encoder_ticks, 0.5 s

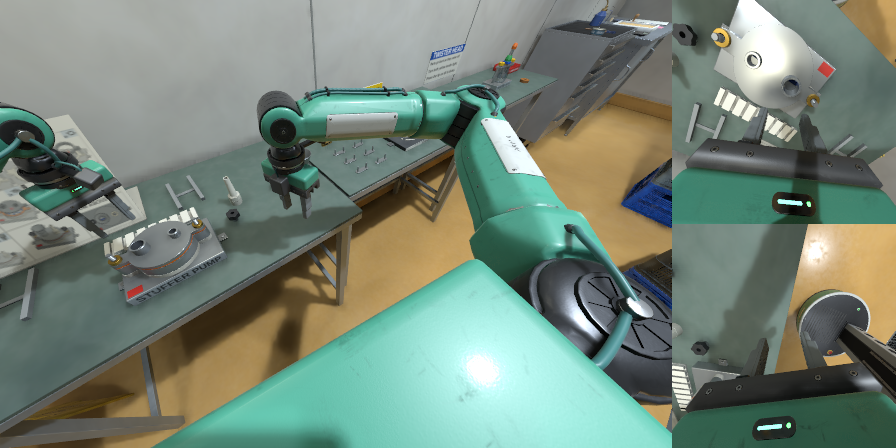R joints 93 39 -85 117 95 -95 -43, 492 -131 137, -1 0 -100, -86 -51 1, 48. L joints 93 43 -84 95 -88 98 -96, 623 235 152, 0 1 -100, -54 84 1, 48. Torso joints 575. Base. Camera 123 -37 521, 56 -31 -77, -48 -88 0
3104,2494,1082,3376,3133,965,1564,48,3108,2538,1087,3124,1051,3160,958,48,575,0,0,2048

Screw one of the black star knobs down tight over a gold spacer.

3072,2443,1074,3185,3076,976,1185,48,3084,2414,1077,2986,1021,3131,1536,48,577,0,0,2048
